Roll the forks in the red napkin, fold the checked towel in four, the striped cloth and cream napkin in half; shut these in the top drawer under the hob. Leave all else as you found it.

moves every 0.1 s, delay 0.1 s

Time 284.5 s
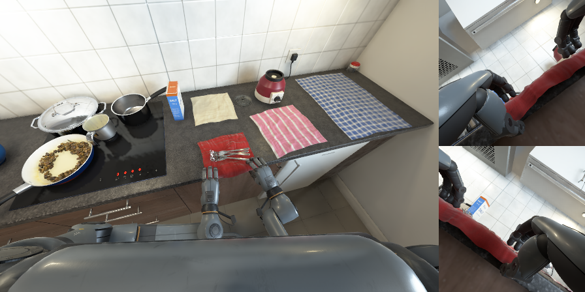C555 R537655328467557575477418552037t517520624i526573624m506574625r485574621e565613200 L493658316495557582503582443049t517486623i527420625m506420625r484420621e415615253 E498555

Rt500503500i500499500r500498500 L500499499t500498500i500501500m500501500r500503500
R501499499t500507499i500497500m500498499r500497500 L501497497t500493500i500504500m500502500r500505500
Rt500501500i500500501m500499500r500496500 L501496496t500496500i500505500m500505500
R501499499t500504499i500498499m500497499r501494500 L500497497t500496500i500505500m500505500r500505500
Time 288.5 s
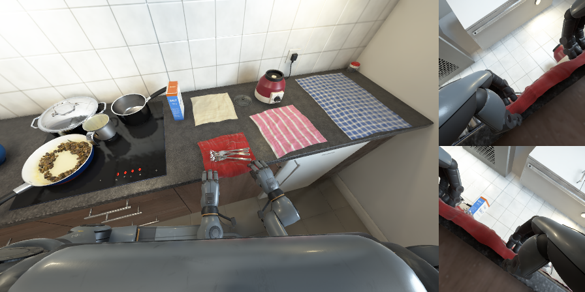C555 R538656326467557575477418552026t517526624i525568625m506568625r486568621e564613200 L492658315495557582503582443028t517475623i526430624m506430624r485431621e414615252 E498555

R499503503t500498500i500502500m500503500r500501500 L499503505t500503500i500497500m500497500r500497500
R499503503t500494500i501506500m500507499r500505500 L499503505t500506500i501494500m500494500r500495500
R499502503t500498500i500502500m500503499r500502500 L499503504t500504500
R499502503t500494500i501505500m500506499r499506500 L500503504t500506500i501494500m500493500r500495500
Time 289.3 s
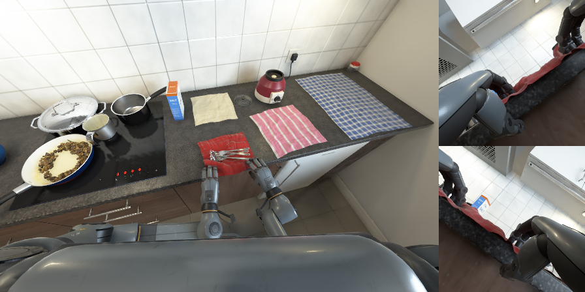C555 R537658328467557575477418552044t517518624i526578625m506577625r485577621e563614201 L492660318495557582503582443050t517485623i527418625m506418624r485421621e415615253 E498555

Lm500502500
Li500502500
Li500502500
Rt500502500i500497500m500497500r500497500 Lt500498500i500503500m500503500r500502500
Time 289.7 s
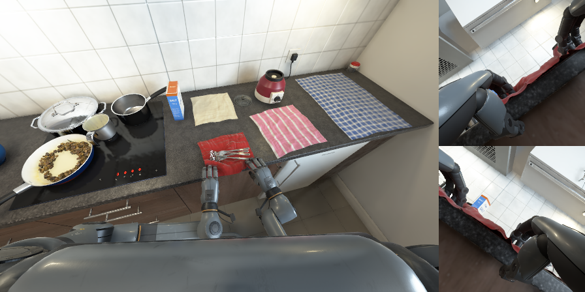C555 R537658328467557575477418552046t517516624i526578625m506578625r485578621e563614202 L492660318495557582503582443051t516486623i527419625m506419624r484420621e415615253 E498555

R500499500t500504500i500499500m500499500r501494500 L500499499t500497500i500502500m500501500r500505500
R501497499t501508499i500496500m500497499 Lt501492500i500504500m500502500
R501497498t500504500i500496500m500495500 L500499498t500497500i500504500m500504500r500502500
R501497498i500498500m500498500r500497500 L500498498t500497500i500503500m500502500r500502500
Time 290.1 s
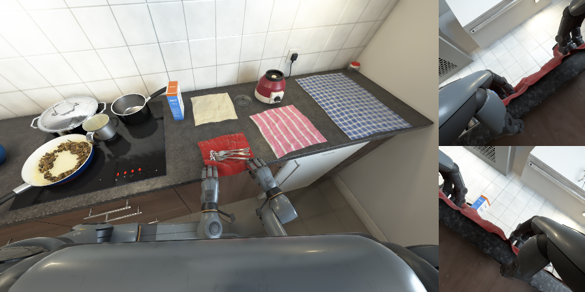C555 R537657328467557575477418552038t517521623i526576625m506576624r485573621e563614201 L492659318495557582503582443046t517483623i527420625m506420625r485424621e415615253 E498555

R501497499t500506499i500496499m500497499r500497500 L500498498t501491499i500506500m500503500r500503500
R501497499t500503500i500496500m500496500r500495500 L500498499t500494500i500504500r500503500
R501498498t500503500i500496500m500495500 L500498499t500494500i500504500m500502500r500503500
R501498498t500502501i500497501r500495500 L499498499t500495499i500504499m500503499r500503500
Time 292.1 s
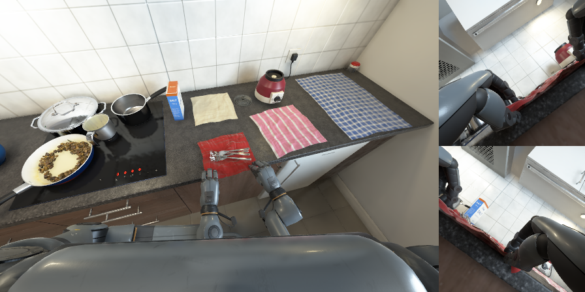C555 R538652325467557575477418552000t517538625i524552625m506551625r487548621e565612197 L492653314495557582503582443013t517468623i525438625m506438624r487443621e412614252 E498555

Rt501511497i499493498m500497498 Lt500497500i500505500m500504500r500505500
Rt502518494i499489496m500494497 Lt500497500i500505500m500504500r500505500
Rt502521492i499487495m500493497 Lt500496500i500505500m500504500r500505500
Li500505500m500504500r500504500
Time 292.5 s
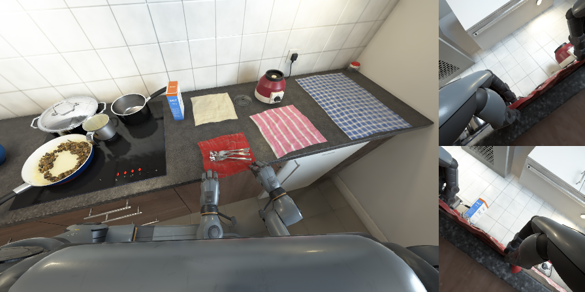C555 R538652325467557575477418552000t516539625i524551625m506551625r487547621e565612197 L492653314495557582503582443004t517464623i524444625m506443624r487449621e412614252 E498555

Lt499496500i499506499m500504500
Lt499496500i499506499m500505500
Lt500495500m500505500
Lt500494500m500505500
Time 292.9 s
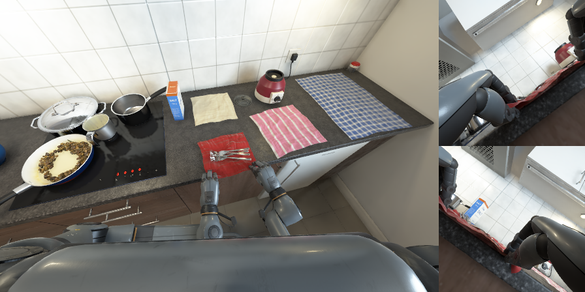C555 R538652325467557575477418552000t516539625i524550625m506551626r487547621e565612197 L492653314495557582503582443000t516462624i524448625m506448625r487452621e412614252 E498555

Lt500496499i500503499m500501500
Lt501490497i499507498m500503499
R500500501 Lt501489496i499508497
R500497502498500499500 L499497502498500500500
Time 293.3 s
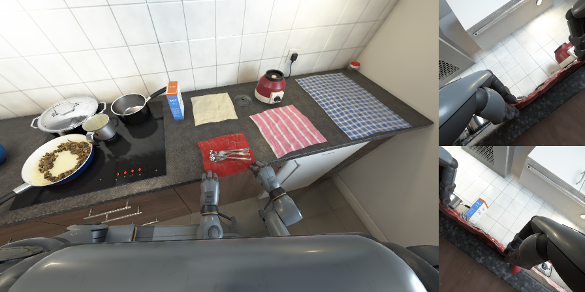C555 R538652325467557575477418552000t516539625i524550625m506551626r487547621e565612198 L492652314495557582503582443000t516462625i524449625m506449625r487452621e412614252 E498555

R500494503496500498500 L499493503496500500500
R499493503495500498500 L499491504495500500500
R499493503495501498500 L499490504494500500500
R499494504495500497500 L499490504494500499500
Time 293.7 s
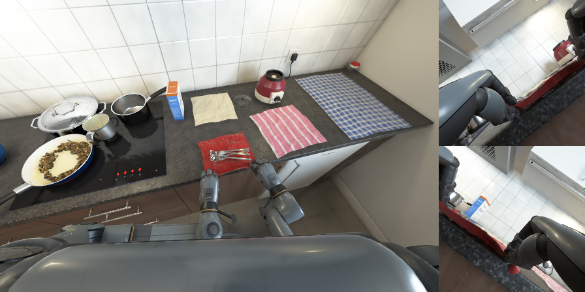C555 R538650327469562572475422557000t516539625i524550625m506551626r487547621e568611197 L492650316495563578503578438000t516463625i524450625m506450625r487452621e411613252 E498555

R499493504495500497500 L499491503495500499500
R500493504495500498500 L499491503495500500500
R500494504495500498500 L500491503495500500500
R500496502 L500494501
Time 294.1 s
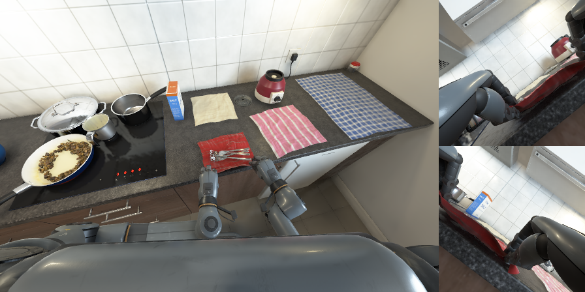C555 R537647328472570566472428564000t516539625i524550625m506551626r487547621e574610199 L492645317495570572504572430000t516463625i524450625m506450625r487452621e408612252 E498555

R500498500499500500500 L499498500499500500500
hold
L500500500
hold
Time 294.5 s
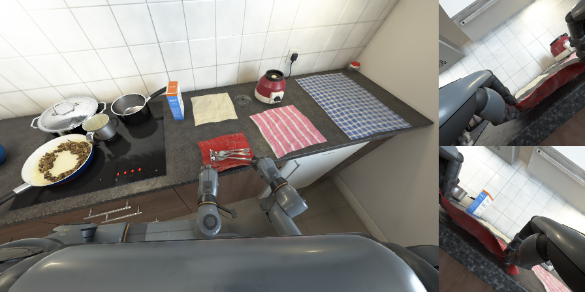C555 R537646328472570565472429564000t516539625i524550625m506551626r487547621e575610199 L492645317495570571504571430000t516463625i524450625m506450625r487452621e408612252 E498555

hold
R500499501499500499500 L500499501499500500500
R498494506495500497500 L499493505494500499500
R497489511490500496500 L498488509489500499500
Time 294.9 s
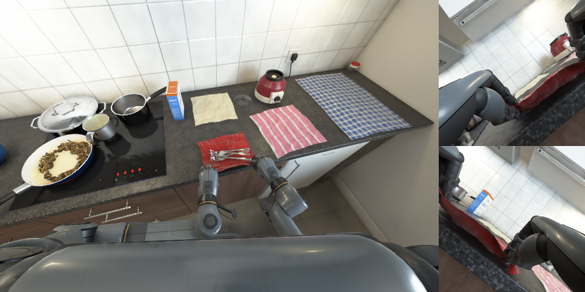C555 R537646329473572564471430566000t516540625i524550625m506551626r487547621e576610199 L492645317495572570504570428000t516463625i524450625m506450625r487452621e408612252 E498555

R497487513488500495500 L498486511487500499500e495495505
R498488513488500495500 L498487512487500499500e497496507
R497489512488500495500 L498489512487500499500e498497506
R496491512488500495500 L497490512487500499500e500498506
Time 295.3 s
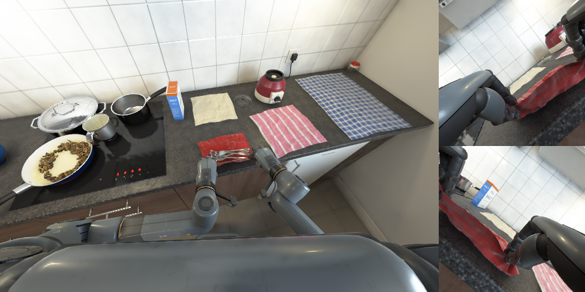C555 R536641334478584550466445577000t515540624i524550625m506551626r487547621e592607210 L491640322497584554505554416000t516463625i524450625m506450625r487452621e406610254 E498555

R496493512488500494500 L497492512487500500500e501498508
R497496512488500494500 L497495513487500500500
R497498513487500494500 L497497514487500499500
R497499514486500494500 L496499515486500499500
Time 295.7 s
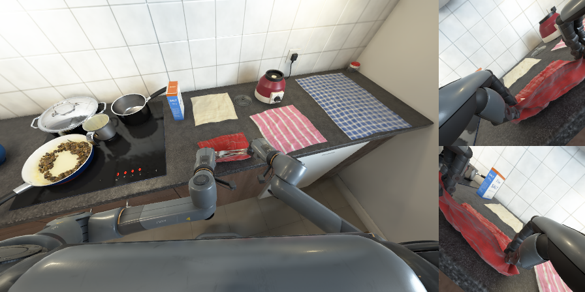C555 R535639339486593534463463585000t515540624i524550625m506551626r487547621e606602229 L490637327498593536505536407000t516463625i524450625m506450625r487452621e406609257 E498555

R496500513486499494500e510486548 L496500516485500499500
R496501513486499494500e505487546 L496501516484500499500t502487496m500503498
R497502513486500493500 L497501517484500499500t502485495i499508497
R496502513486500493500 L496502517485499499500t502483495
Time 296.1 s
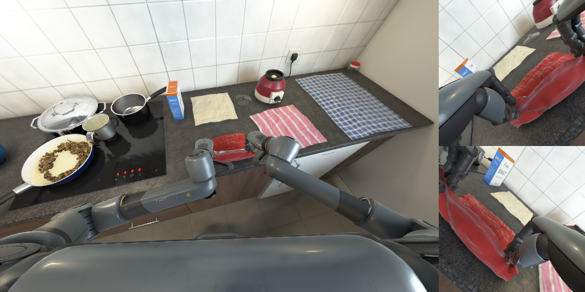C555 R534640344494599514460485591000t515540624i524550625m506551626r487547621e610596249 L488638333499599514506514401000t516463625i524450625m506450625r487452621e408608262 E498555

R496502513485500494500 L497502516485500499500t502482494i499509496m500504498
R496503512485500494500 L497503515485500499500t502484495i499509497m500503498
R496504511486500494500 L497504514485500499500t502486495i499508497e509494518
R496506511487500494500 L497506513485500499500t501488497i499506498m500502499
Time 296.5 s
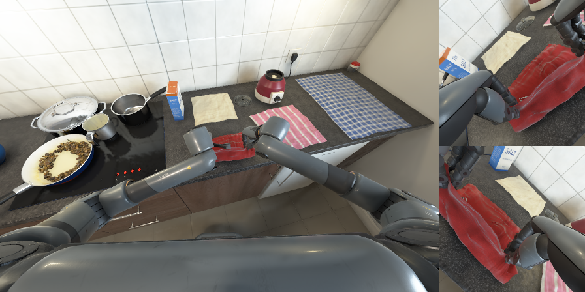C555 R532641348504600491460510591000t515540624i524550625m506552626r487547621e606594266 L487639339501600490506490401000t516462625i524450625m506450625r487452621e413607269 E498555

R497508511486499494500 L497507513485500499500t502487496i499508497m500503499
R497509510486500493500 L497509513485500499500t502485495
R497510510487500493500 L498511512485500499500t502487496
R497511509488500494500 L498511510486500499500t502489497i499507498
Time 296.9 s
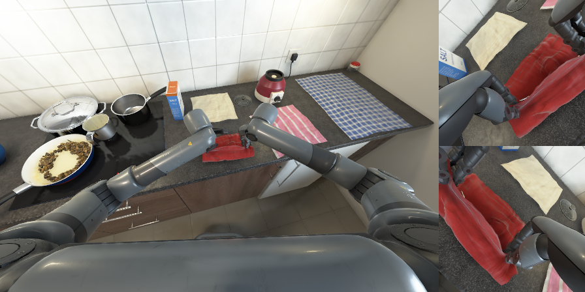C555 R531645352513595471462532587000t515540624i524550625m506552626r487547621e599593279 L486643344502595467505467406000t516462625i524449625m506450625r487452621e417605277 E498555

R498506505492500497500m500492496 L499506506492500499500
R499502501 L499502502
Lt502488496
hold
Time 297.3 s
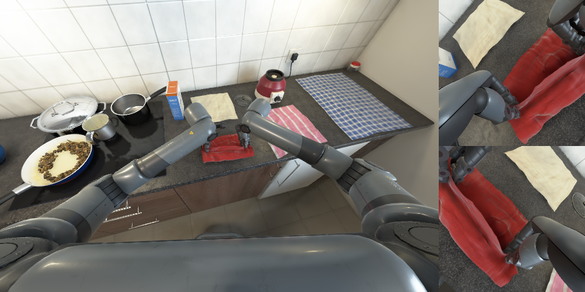C555 R531647354517591461463542583000t515541624i524550625m506552626r487547621e593592285 L485645345503591458505458410000t516462625i524450625m506450625r487452621e421604280 E498555

hold
hold
hold
hold
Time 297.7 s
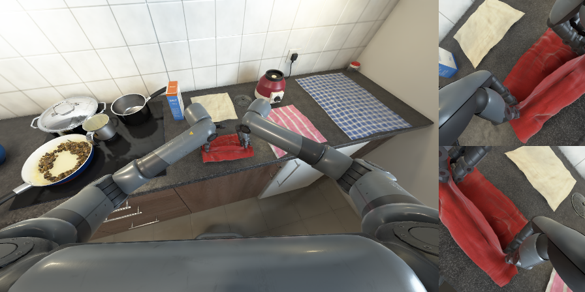C555 R531647354517591462463542583000t515541624i524550625m506552626r487547621e593592285 L485645346503591458505458409000t516462625i524450625m506450625r487452621e421604280 E498555

L500500500
hold
hold
hold
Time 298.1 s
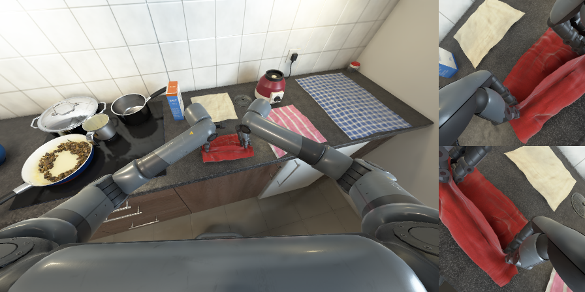C555 R531647354517591462463542583000t515541624i524550625m506552626r487547621e593592286 L485645346503591458505458409000t516463625i524450625m506450625r487452621e421604280 E498555

R499501502 L499502502
R499502504 L499503503
R499503506 L499504504
R499504506 L499504505
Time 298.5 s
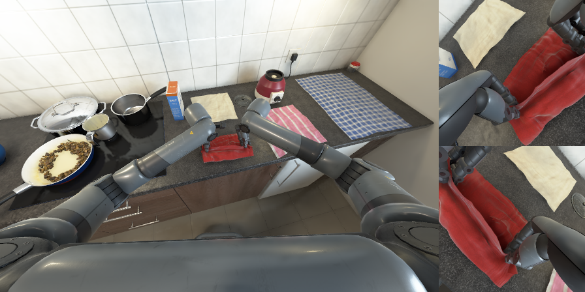C555 R531648355517591462463542583000t515541624i524550625m506552626r487547621e592592286 L485646347503591458505458409000t516463625i524450625m506450625r487452621e421604281 E498555

L499503503
hold
hold
hold
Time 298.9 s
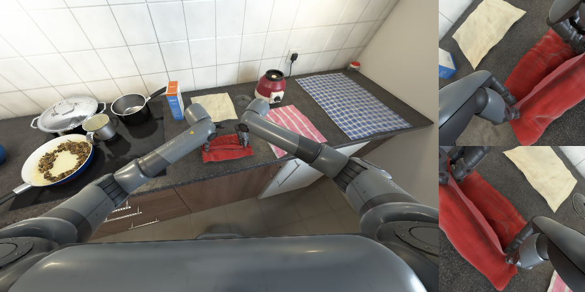C555 R530649356517591462463542583000t515541624i524550625m506552626r487547621e591592287 L485647348503591458505458409000t516463625i524450625m506450625r487452621e421604281 E498555

hold
hold
R499500501502500500500t503517494i499490496m500493496r500501500 L500501501502500500500t501489497i500505498m500502499
R498501502504500501500t502511496i500495498m500496497r500502500 L500501502504500501500t501492498i500502499m500500499r500498500
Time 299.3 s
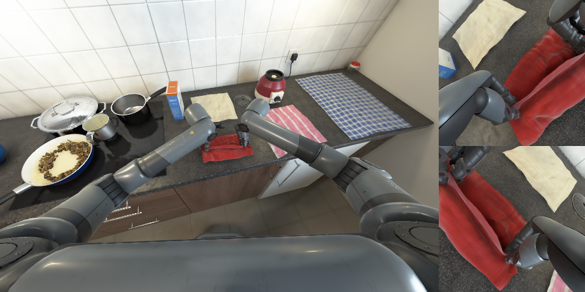C555 R530648356517591462463542583000t515541624i524550625m506552626r487547621e591592287 L485647348503591459505458409000t516463625i524450625m506450625r487452621e421604281 E498555

R499501502505500502500t502499499i501505500m500504498r499509500 L500500502505500501500t501500499i501493500m500493500r499490501
R499501501505500503500t501501499i500502500m500500498r500504500 L501500502505500500500t501496499i501494502m500497500r500495500
R499500501505500503500t502496499i501511501m500505499r499508500 L501501502505500500500t501502499i501491500m500492500r499492500
R499500502504500502500t502500500i501508500m500501500r500502500 L500501502505500500500t500501500i500497499m500498500r500498499
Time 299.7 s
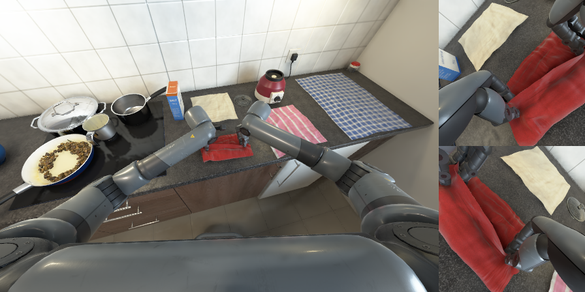C555 R530649357514594469462534586000t515538624i524550625m506553624r487553621e592593285 L485647349502594465505465406000t517461624i524445626m506446625r487446622e420604280 E498555

R499500502504500502500t502494499i501512497m500506500r499507500 L499500502505500500500t500507500i501494499m500493500r499493500
R498500502505500502500t500498500i500503499m500502500r500502500 L499500502505500501500t500502500i500499500m500499500r500498500
R498499502505500502500t500493500i501506500m500507500r499507500 L500499502506500501500t500506500i501494500m500494500r499494500
R499499502505500502500t500496500i500502501r500504500 L501499502506500500500t500502500i500499500m500499500r500499500
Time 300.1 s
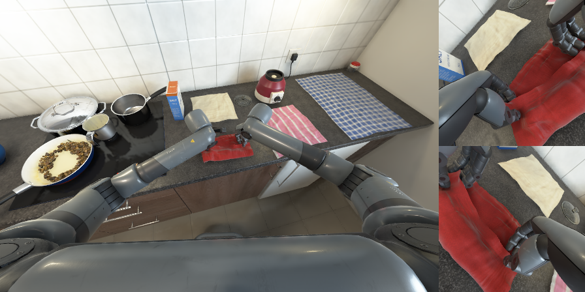C555 R529649359511596476461527588008t517535623i525561624m506558624r486559621e594594282 L485648350501596473506473404008t517466624i525440625m506441625r486440621e419605278 E498555

R500499502506500503500t500491500i501507500m500510500r499509500 L500499503506500500500t500507500i501494500m500493500r499493500
R499498502506500503500t500497500i500502500m500503500r500503500 L500498503506500500500t500502500i500499500m500499500r500499500
R499498501506500502500t500493500i501506500m500506500r499507500 L500497501506500500500t500506500i501494500m500494500r499494500
R499497501505500502500t500497500i500503500m500502500r500503500 L500496500506500500500t500501500i500499500m500499500r500499500
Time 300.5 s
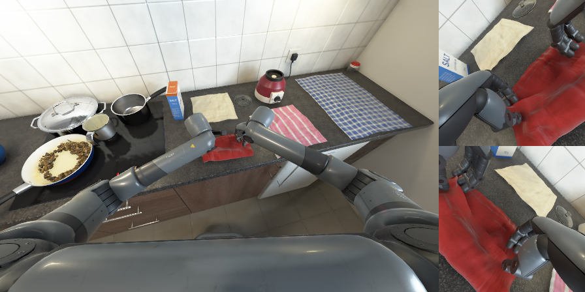C555 R529648360507599485460517590023t517527623i525566624m506566624r486567621e596596279 L485647352501599483506483402019t517471624i525436625m506435625r486435621e417605276 E498555

R500491501505500503500t500492500i501508500m500508500r499508500 L498492499506500501500t500506500i501494500m500494500r499494500
R502486501505500502500t500498500i500502500m500502500r500502500 L497487499505500501500t500501500i500499500m500499500r500499500e492497499
R503482501504500502500t500493500i501506500m500507500r499506500 L495482497504500500500t500506500i501494500m500494500r499494500
R502480501504500502500t500497500i500502500m500502500r500502500e509493498 L494480496504500500500t500501500i500499500m500499500r500499500
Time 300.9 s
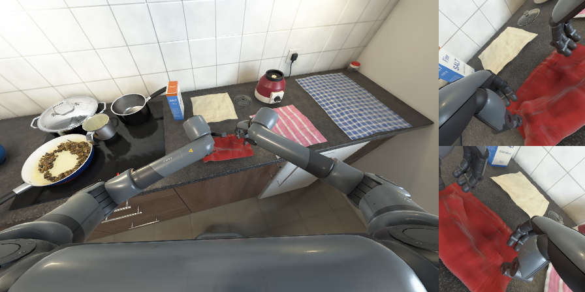C555 R529644361504600491460510591033t517522623i526572624m506572624r485572621e598595277 L484643352501600490506490401026t517475624i525432625m506432625r485431621e415605275 E498555

R503482500503503501500t500492500i501508500m500508500r499507500 L492483495504502500500t500507500i501494500m500494500r499494500
R503485500502505501500t500498500i500502500m500502500r500502500 L491486493503505500500t500501500i500499500m500499500r500499500
R503488500502506501500t500493500i501507500m500507500r499507500 L489487490502506500500t500506500i501494500m500494500r499494500
R503489499502506501500t500498500i500502500m500502500r500502500 L488487487502506500500t500501500i500499500m500499500r500499500
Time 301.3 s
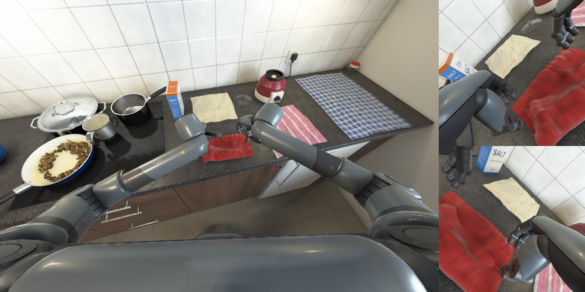C555 R530636361502600496464505593045t517516623i526577624m506578624r485578621e601593276 L480635349500600496501496400035t516479624i526427625m506427625r485427621e410604273 E498555

R503491499502506500500t500493500i501507500m500507500r499507500 L486489484502505500500t500506500i501494500m500494500r499494500
R503491499502505500500t500498500i500502500m500501500r500502500 L485490482502505500500t500501500i500499500m500499500r500499500
R504493498502505501500t500493500i501506500m500506500r499506500 L483491480502506500500t500505500i500495500m500495500r500496500
R504495498502505501500 L483493480502506500500r500497500
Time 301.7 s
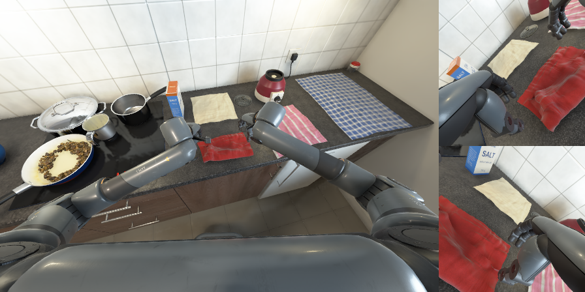C555 R531632361501600499472501596055t517511623i527583624m506583624r484583621e602594274 L474630342500600499493499400043t516483624i526423625m506423625r485423621e402602266 E498555

Ri500504500r500504500 L489496487
R500499500501501500500m500502500 L496499496
hold
hold
